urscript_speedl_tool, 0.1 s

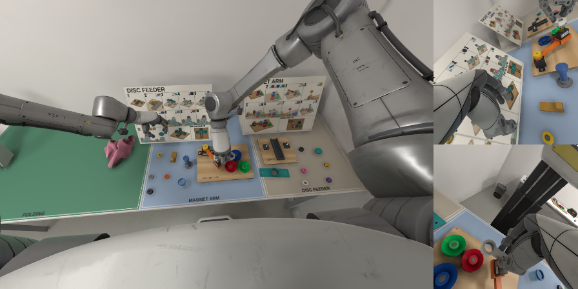R 32 556 296, 1 100 1, 9 1 -100, 9, tips 16 35 135, 25 60 136, 7 60 135, -11 47 60. L -281 561 427, 1 100 0, -81 1 -58, 41, tips 14 -22 134, 25 -79 136, 7 -80 135, -11 -43 71. Base. Head -5 57. Camera 694, 0 84 54, 100 0 0

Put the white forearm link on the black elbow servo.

speedl(in_tool([0.015, 0.006, 0.053, 0.00, 0.00, 0.00]), a=5) # right
rq_move(255) # right
set_thumb([0.000, 0.000, 0.000]) # right
set_index([0.000, 0.000, 0.000]) # right
set_middle([0.000, 0.000, 0.000]) # right
set_ring([0.000, 0.000, 0.000]) # right
speedl(in_tool([0.000, 0.000, 0.000, 0.00, 0.00, 0.00]), a=5) # left
rq_move(154) # left
set_thumb([0.000, 0.000, 0.000]) # left
set_index([0.000, 0.000, 0.000]) # left
set_middle([0.000, 0.000, 0.000]) # left
set_ring([0.000, 0.000, 0.000]) # left
set_base([0.000, 0.000, 0.00])
set_head([0.00, 0.00])
